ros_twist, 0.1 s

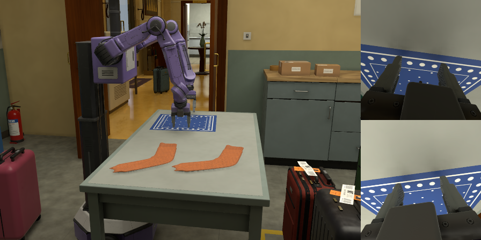R 441 -179 177, 0 33 -94, -100 -3 -1, 70. L 446 163 176, -1 -34 -94, 100 -6 1, 70. Base. Camera 624 -1975 682, -10 96 -26, 99 10 0

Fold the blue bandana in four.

right_twist: {linear: {x: 0.000, y: 0.000, z: 0.000}, angular: {x: 0.00, y: 0.00, z: 0.00}}
right_gripper: {position: 0.070}
left_twist: {linear: {x: 0.000, y: 0.000, z: 0.000}, angular: {x: 0.00, y: 0.00, z: 0.00}}
left_gripper: {position: 0.070}
cmd_vel: {linear: {x: 0.000, y: 0.000}, angular: {z: 0.00}}
